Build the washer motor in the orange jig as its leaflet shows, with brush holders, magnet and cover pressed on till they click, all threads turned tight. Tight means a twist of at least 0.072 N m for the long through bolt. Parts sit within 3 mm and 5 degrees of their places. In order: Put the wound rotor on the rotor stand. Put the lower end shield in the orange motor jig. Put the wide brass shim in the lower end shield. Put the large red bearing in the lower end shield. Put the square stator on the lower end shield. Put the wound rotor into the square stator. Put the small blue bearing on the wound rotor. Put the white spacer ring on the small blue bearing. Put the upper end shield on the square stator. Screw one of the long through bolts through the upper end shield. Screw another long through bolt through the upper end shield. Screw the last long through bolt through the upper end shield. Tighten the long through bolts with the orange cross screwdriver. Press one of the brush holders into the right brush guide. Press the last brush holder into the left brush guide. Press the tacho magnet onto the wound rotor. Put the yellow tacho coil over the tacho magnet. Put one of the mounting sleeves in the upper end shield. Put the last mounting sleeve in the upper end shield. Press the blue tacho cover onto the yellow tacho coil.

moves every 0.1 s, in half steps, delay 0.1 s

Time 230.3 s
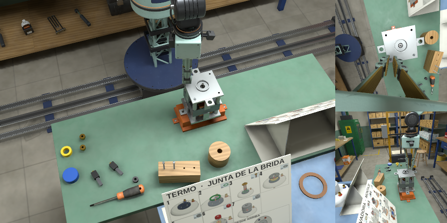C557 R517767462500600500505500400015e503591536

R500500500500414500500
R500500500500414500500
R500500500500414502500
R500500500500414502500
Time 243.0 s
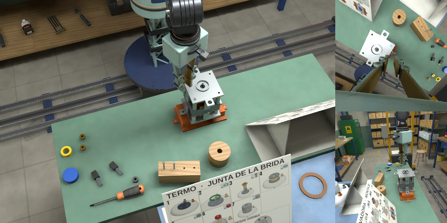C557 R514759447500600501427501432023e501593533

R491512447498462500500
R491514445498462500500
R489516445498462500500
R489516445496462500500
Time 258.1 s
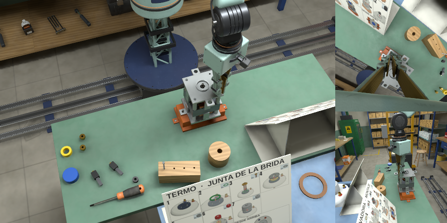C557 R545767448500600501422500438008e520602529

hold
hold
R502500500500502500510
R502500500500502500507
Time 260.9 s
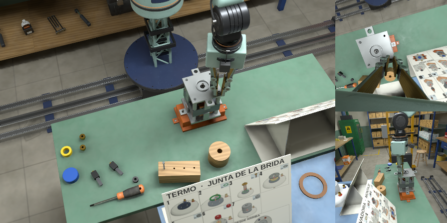C557 R546767448500600500600500499015e520601529

R500502498500414500500
R500502500500414500500
R500502500500414500500
R502502500500414500500
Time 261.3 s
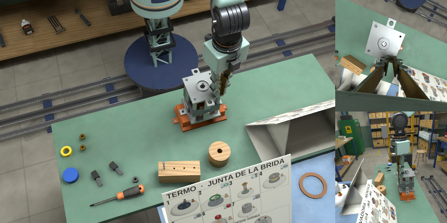C557 R545767448500600500577500564015e520601529

R502502500500414500500
R500502500500414500500
R498502500500414500500
R500502500500414500500
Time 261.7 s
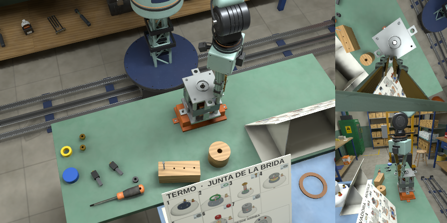C557 R546767447500600500525500597015e520601529

R500502500500412500500
R500502500500414500500
R500502500500414500500
R500502500500414500500
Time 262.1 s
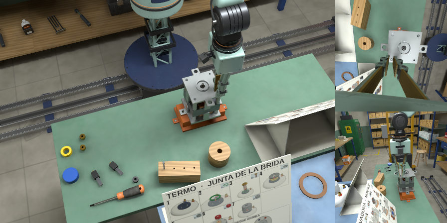C557 R545767447500600500471500596015e520601529

R500502500500414500500
R500502500500414500500
R500502500500414500500
R502502502500414500500
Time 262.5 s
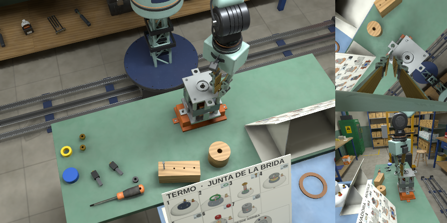C557 R545767447500600500421500561015e520601529

R502502502500414500500
R500502500500412500500
R500502500500428500500
R500502500500462500500
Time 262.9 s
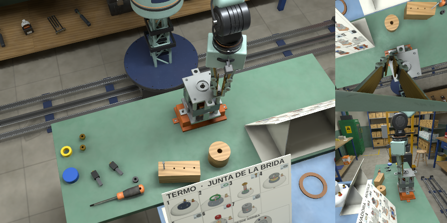C557 R546767447500600500400500503015e520601529

hold
hold
R500502500500502500493
R500502500500502500493
R500502500500502500493
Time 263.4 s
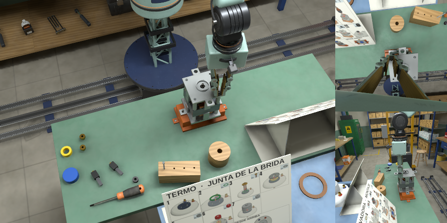C557 R546767447500600500400500493015e520601529

hold
R502500500500500500491
hold
R502500500500504500500
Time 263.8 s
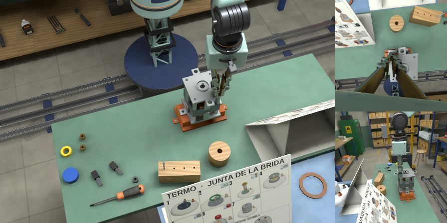C557 R545767448499600500400499493008e520601529

R502500500500532498500
R502500500500564498500
R502500500500584500500
R502500500500588500500
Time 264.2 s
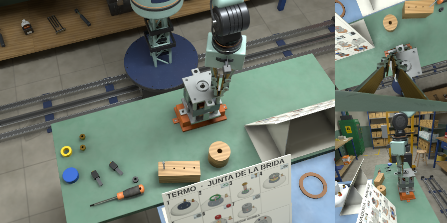C557 R545767448500600500403500522008e520601529

R502500500500588500500
R502500500500590498500
R502500500500590500500
R502500500500588500500
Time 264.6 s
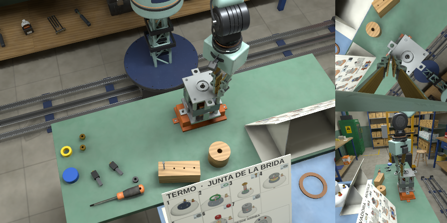C557 R545767448500600500434500576008e520601529

R502500500500588500500
R502500500500588500500
R502500500500590500500
R502500498500588500500
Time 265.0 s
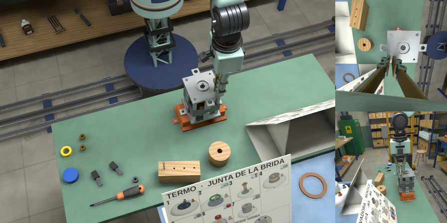C557 R545767448500600500490500600008e520601529

R502500498500588500500
R502500498500590500500
R502500498500588500500
R502500498500588500500
